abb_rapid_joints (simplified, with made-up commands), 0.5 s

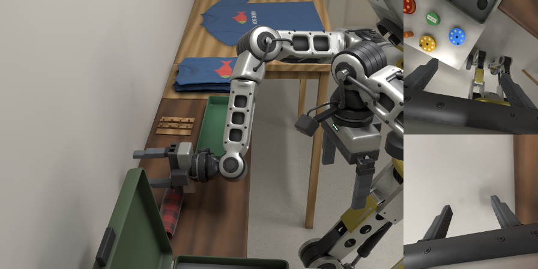R joints 105 -4 -140 80 -149 81 44, 646 -73 97, 94 -33 -8, -8 3 -100, 70. L joints 128 60 -89 113 123 -113 60, 325 254 260, 0 0 -100, 0 -100 0, 110. Torso joints 290. Camera 668 869 808, -14 -82 -56, -98 20 -4
T_ROB_R: MoveAbsJ [105.5,-3.9,-140.1,80.4,-149.1,81.4,44.2], v10, fine, tool0;
T_ROB_R: g_MoveTo 69.5;
T_ROB_L: MoveAbsJ [128.4,60.4,-89.0,113.1,122.8,-112.9,59.7], v10, fine, tool0;
T_ROB_L: g_MoveTo 110.0;
Set_torso [290.3];

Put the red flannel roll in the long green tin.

T_ROB_R: MoveAbsJ [112.4,1.5,-131.5,87.5,-132.1,73.7,32.5], v80, fine, tool0;
T_ROB_R: g_MoveTo 64.2;
